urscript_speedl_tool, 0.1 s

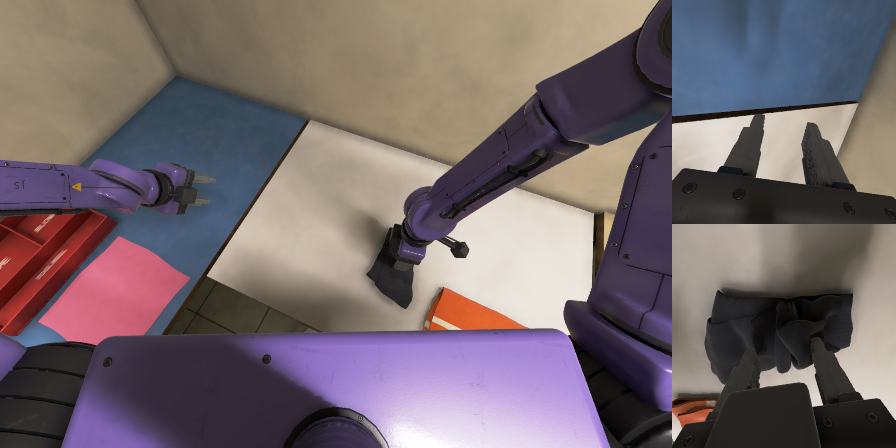R 163 624 226, 0 100 0, 28 0 96, 57. L -309 541 357, 24 82 52, 33 -57 75, 42. Base. Camera 1460, 0 90 44, 100 0 0

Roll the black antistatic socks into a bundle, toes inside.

speedl(in_tool([0.022, -0.125, -0.011, -0.01, -0.03, 0.14]), a=5) # right
rq_move(102) # right
speedl(in_tool([0.000, 0.000, 0.000, 0.00, 0.00, 0.00]), a=5) # left
rq_move(142) # left
set_base([0.000, 0.000, 0.00])
